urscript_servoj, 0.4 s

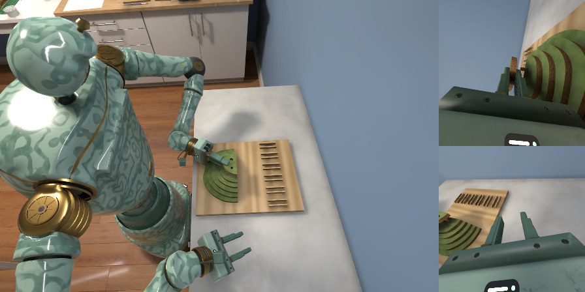R joints 95 84 -118 134 8 -34 -90, 470 -281 151, 80 33 -49, 39 -92 0, 36. L joints 75 26 -123 122 -16 -93 -129, 436 -4 118, 85 -53 -7, -8 1 -100, 11. Torso joints 308. Base. Camera 430 -378 855, -2 52 -85, 100 -4 -4
servoj([1.6633, 1.4738, -2.0620, 2.3455, 0.1374, -0.6015, -1.5648]) # right
rq_move(171) # right
servoj([1.3025, 0.4591, -2.1436, 2.1266, -0.2841, -1.6262, -2.2590]) # left
rq_move(229) # left
set_torso([0.308])
set_base([0.000, 0.000, 0.0000])

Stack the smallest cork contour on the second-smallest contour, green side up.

servoj([1.6628, 1.4735, -2.0619, 2.3451, 0.1356, -0.6013, -1.5633]) # right
servoj([1.2941, 0.4542, -2.1447, 2.1141, -0.2930, -1.6318, -2.2542]) # left
rq_move(255) # left
